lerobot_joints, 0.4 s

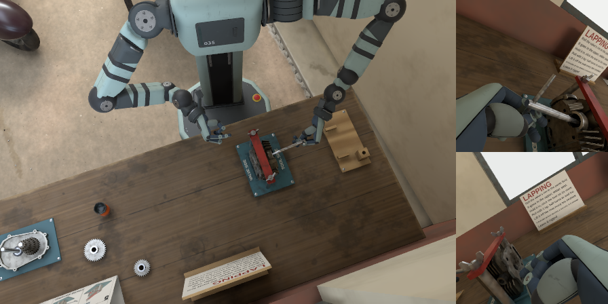R joints 49 45 59 131 -66 25 -70, 377 -14 101, 28 94 -17, 96 -29 -1, 0, tips 17 37 67, 15 40 104, 5 37 62, -8 34 55. L joints 124 77 12 125 -15 3 -9, 436 204 108, 17 -94 -29, -88 -28 38, 0, tips 13 -52 97, 18 -35 103, 4 -24 94, -9 -37 46. Torso joints 770. Base. Camera 834 -45 1335, -31 2 -95, 13 99 -2
{"right_j1.pos": 48.8, "right_j2.pos": 45.1, "right_j3.pos": 58.6, "right_j4.pos": 130.9, "right_j5.pos": -66.1, "right_j6.pos": 25.0, "right_j7.pos": -69.7, "right_grip.pos": 0, "right_thumb_x.pos": 17.4, "right_thumb_y.pos": 37.2, "right_thumb_z.pos": 67.3, "right_index_x.pos": 14.7, "right_index_y.pos": 40.1, "right_index_z.pos": 104.2, "right_middle_x.pos": 5.1, "right_middle_y.pos": 36.8, "right_middle_z.pos": 62.1, "right_ring_x.pos": -8.1, "right_ring_y.pos": 34.1, "right_ring_z.pos": 55.3, "left_j1.pos": 123.6, "left_j2.pos": 77.4, "left_j3.pos": 12.3, "left_j4.pos": 124.6, "left_j5.pos": -14.7, "left_j6.pos": 3.0, "left_j7.pos": -9.3, "left_grip.pos": 0, "left_thumb_x.pos": 12.5, "left_thumb_y.pos": -52.1, "left_thumb_z.pos": 96.9, "left_index_x.pos": 18.3, "left_index_y.pos": -35.2, "left_index_z.pos": 102.5, "left_middle_x.pos": 3.5, "left_middle_y.pos": -24.0, "left_middle_z.pos": 94.3, "left_ring_x.pos": -8.6, "left_ring_y.pos": -36.7, "left_ring_z.pos": 46.1, "t1.pos": 770.4, "forward.pos": 0.0, "left.pos": 0.0, "turn_left.pos": 0.0}

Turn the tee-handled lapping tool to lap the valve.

{"right_j1.pos": 48.7, "right_j2.pos": 44.9, "right_j3.pos": 58.7, "right_j4.pos": 131.0, "right_j5.pos": -66.3, "right_j6.pos": 25.1, "right_j7.pos": -70.1, "right_grip.pos": 0, "right_thumb_x.pos": 17.8, "right_thumb_y.pos": 37.0, "right_thumb_z.pos": 67.5, "right_index_x.pos": 14.9, "right_index_y.pos": 39.5, "right_index_z.pos": 104.0, "right_middle_x.pos": 5.2, "right_middle_y.pos": 36.8, "right_middle_z.pos": 62.0, "right_ring_x.pos": -8.1, "right_ring_y.pos": 34.1, "right_ring_z.pos": 55.2, "left_j1.pos": 91.3, "left_j2.pos": 66.8, "left_j3.pos": 22.6, "left_j4.pos": 107.5, "left_j5.pos": -58.7, "left_j6.pos": -11.8, "left_j7.pos": -40.7, "left_grip.pos": 0, "left_thumb_x.pos": 18.6, "left_thumb_y.pos": -71.1, "left_thumb_z.pos": 81.7, "left_index_x.pos": 14.1, "left_index_y.pos": -21.2, "left_index_z.pos": 94.0, "left_middle_x.pos": 3.3, "left_middle_y.pos": -23.4, "left_middle_z.pos": 93.8, "left_ring_x.pos": -8.5, "left_ring_y.pos": -36.3, "left_ring_z.pos": 46.7, "t1.pos": 770.6, "forward.pos": 0.0, "left.pos": 0.0, "turn_left.pos": 0.0}
